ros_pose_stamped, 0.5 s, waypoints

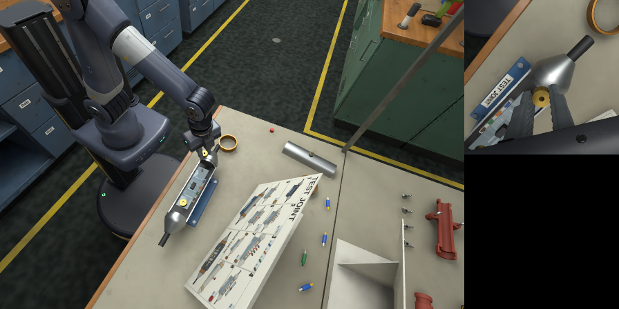R 421 49 139, 5 2 -100, 38 92 3, 21. Base. Camera 680 -304 785, -23 51 -83, 86 51 8
pose: {position: {x: 0.4214, y: 0.0495, z: 0.1393}, orientation: {x: 0.196, y: 0.980, z: 0.012, w: 0.021}}
gripper: {position: 0.0206}
base: {forward: 0.0000, left: 0.0000, turn_left: 0.000}

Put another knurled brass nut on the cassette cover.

pose: {position: {x: 0.4317, y: 0.0122, z: 0.1243}, orientation: {x: -0.098, y: 0.995, z: 0.000, w: -0.001}}
gripper: {position: 0.0144}
